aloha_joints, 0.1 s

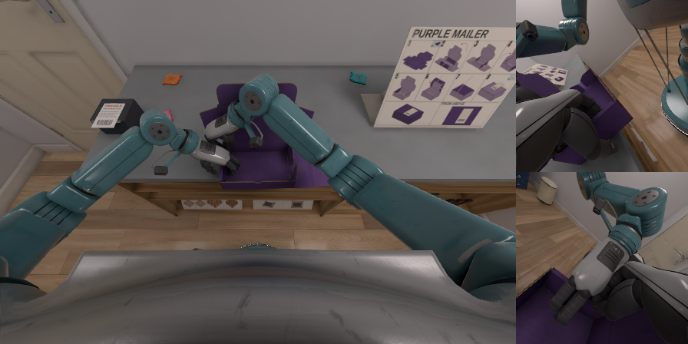R joints 54 -1 -50 87 52 -80 -27, 456 106 839, 0 2 -100, 8 100 2, 0, tips 14 40 124, 21 49 124, 4 49 124. L joints 39 39 -43 112 74 -73 -42, 405 112 792, 0 -4 -100, -1 100 -4, 44, tips 15 -19 124, 21 -77 125, 4 -77 125. Torso joints 247. Base. Head 0 63. Camera 154 0 1281, 45 0 -89, 0 -100 0
[0.681, 0.685, -0.759, 1.950, 1.297, -1.272, -0.733, 0.45, 0.015, -0.019, 0.124, 0.021, -0.077, 0.125, 0.004, -0.077, 0.125, 0.937, -0.014, -0.866, 1.511, 0.909, -1.398, -0.465, 0.00, 0.014, 0.040, 0.124, 0.021, 0.049, 0.124, 0.004, 0.049, 0.124, 0.247, 0.000, 0.000, 0.000, 0.000, 1.101]

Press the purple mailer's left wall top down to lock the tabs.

[0.685, 0.683, -0.758, 1.947, 1.299, -1.274, -0.734, 0.68, 0.015, -0.007, 0.124, 0.021, -0.086, 0.125, 0.004, -0.087, 0.125, 0.926, -0.008, -0.876, 1.495, 0.899, -1.391, -0.478, 0.00, 0.014, 0.042, 0.123, 0.021, 0.050, 0.125, 0.004, 0.049, 0.124, 0.247, 0.000, 0.000, 0.000, -0.001, 1.101]
